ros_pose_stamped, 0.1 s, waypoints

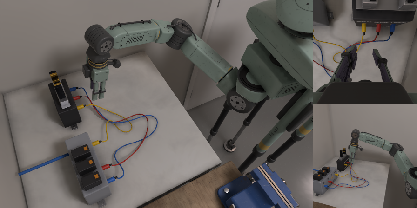R 771 -205 130, 18 -3 -98, 13 -99 5, 44. Base. Camera 804 406 877, -25 -52 -81, -93 35 7
pose: {position: {x: 0.7713, y: -0.2050, z: 0.1295}, orientation: {x: 0.994, y: 0.066, z: 0.089, w: 0.021}}
gripper: {position: 0.0436}
base: {forward: 0.0000, left: 0.0000, turn_left: 0.000}

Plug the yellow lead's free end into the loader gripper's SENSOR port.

pose: {position: {x: 0.7024, y: -0.2125, z: 0.1570}, orientation: {x: 0.992, y: 0.063, z: 0.100, w: 0.034}}
base: {forward: -0.0001, left: 0.0000, turn_left: 0.000}
